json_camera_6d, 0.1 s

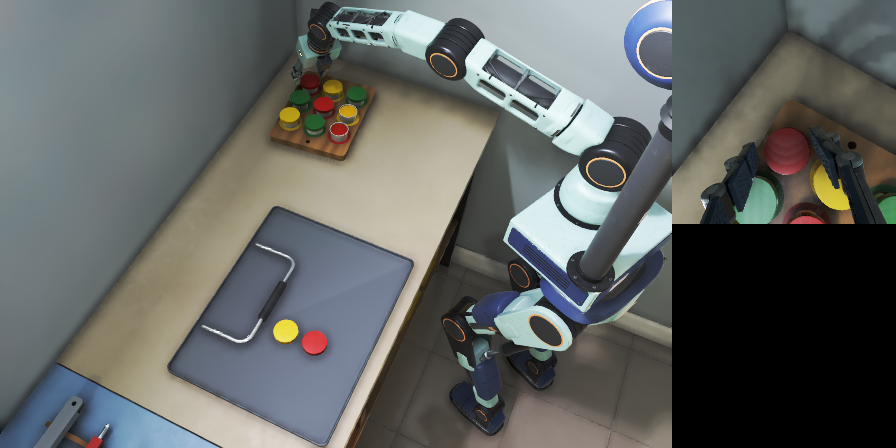R -70 -403 1757, -18 20 96, 91 -34 24, 62. Base. Camera 2072, 0 -57 -82
{"arm": {"position": [-0.070, -0.403, 1.757], "rotation": [-0.378, -0.918, 0.120, 0.909, -0.343, 0.237], "gripper": 0.062}, "base": [0.000, 0.000, 0.000]}

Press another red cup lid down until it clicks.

{"arm": {"position": [-0.072, -0.408, 1.755], "rotation": [-0.378, -0.918, 0.121, 0.909, -0.343, 0.237], "gripper": 0.062}, "base": [0.000, 0.000, 0.000]}
